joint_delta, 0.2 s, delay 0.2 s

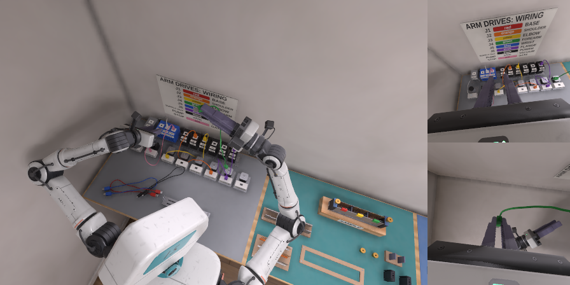R joints 86 23 -34 91 -72 45 77, 484 40 685, 19 96 21, 3 21 -98, 13. L joints 134 62 -94 118 88 -86 -124, 494 272 430, 70 0 -72, 1 -100 0, 27. Torso joints 387. Base. Camera 54 -135 1274, 48 16 -86, 35 -93 3

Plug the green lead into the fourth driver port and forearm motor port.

R500500500500500500500487 B500500500
